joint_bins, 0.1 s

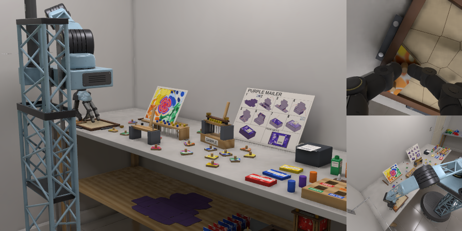R joints -77 70 -23 79 37 38 99, 414 686 39, 0 1 -100, 50 -87 -1, 7, tips 0 -16 176, 30 96 176, 0 14 178, -30 96 176. Torso joints 680. Camera -823 -1824 583, 61 77 -19, 79 -62 0

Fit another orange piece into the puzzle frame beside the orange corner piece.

128 128 128 128 128 128 128 15 128 126 129 128 128 128 128 131 129 128 128 128 128
